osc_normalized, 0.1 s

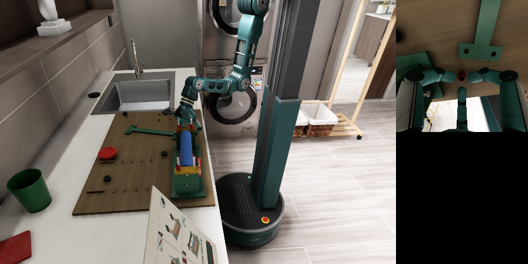R 392 193 37, 0 0 -100, -66 -75 0, 27, tips 0 -22 136, 19 11 136, -19 11 136. Base. Camera 410 1110 672, -6 -83 -56, -100 9 -2

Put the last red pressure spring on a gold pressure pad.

[0.005, -0.002, -0.041, 0.000, 0.000, 0.000, 0.63, 0.000, 0.000, 0.000, 0.000, 0.000, 0.000, 0.000, 0.000, 0.000, 0.000, 0.000, 0.000]
